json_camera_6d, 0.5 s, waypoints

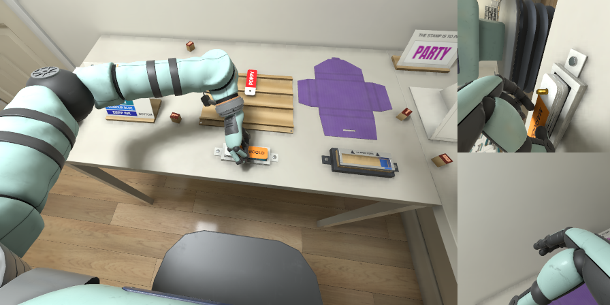R 199 -208 215, -61 -40 69, 72 -65 26, 81, tips 13 -10 103, 18 89 104, 3 90 105. L 49 -1 487, 55 46 69, 14 -87 47, 16, tips 14 -19 91, 14 -58 92, 5 -37 58. Base. Camera 458, -3 -44 -90
{"right": {"position": [0.199, -0.208, 0.215], "rotation": [-0.339, -0.648, -0.682, 0.720, -0.646, 0.256], "gripper": 0.081, "thumb": [0.013, -0.010, 0.103], "index": [0.018, 0.089, 0.104], "middle": [0.003, 0.090, 0.105]}, "left": {"position": [0.049, -0.001, 0.487], "rotation": [-0.822, 0.160, 0.546, 0.141, -0.872, 0.468], "gripper": 0.016, "thumb": [0.014, -0.019, 0.091], "index": [0.014, -0.058, 0.092], "middle": [0.005, -0.037, 0.058]}, "base": [0.000, 0.000, 0.000]}

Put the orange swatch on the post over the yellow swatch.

{"right": {"position": [0.199, -0.208, 0.214], "rotation": [-0.340, -0.645, -0.684, 0.720, -0.647, 0.252], "gripper": 0.081, "thumb": [0.013, -0.010, 0.103], "index": [0.018, 0.089, 0.104], "middle": [0.003, 0.090, 0.105]}, "left": {"position": [0.050, -0.001, 0.487], "rotation": [-0.822, 0.161, 0.546, 0.140, -0.873, 0.468], "gripper": 0.019, "thumb": [0.014, -0.016, 0.091], "index": [0.014, -0.060, 0.092], "middle": [0.005, -0.037, 0.060]}, "base": [0.000, 0.000, 0.000]}
